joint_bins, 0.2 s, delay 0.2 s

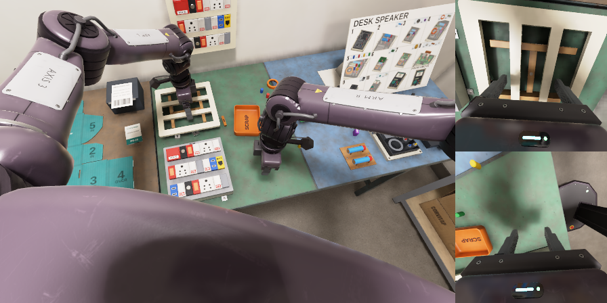R joints 82 12 -109 91 -70 -8 64, 420 -6 90, 0 0 -100, -97 -26 0, 56. L joints 81 29 -124 48 -55 18 57, 593 334 40, 0 0 -100, 86 51 0, 101. Torso joints 842. Base. Camera 118 21 712, 44 14 -89, 30 -95 0

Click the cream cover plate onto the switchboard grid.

128 128 128 128 128 128 128 129 128 128 128 128 127 127 129 142 128 128 128 128
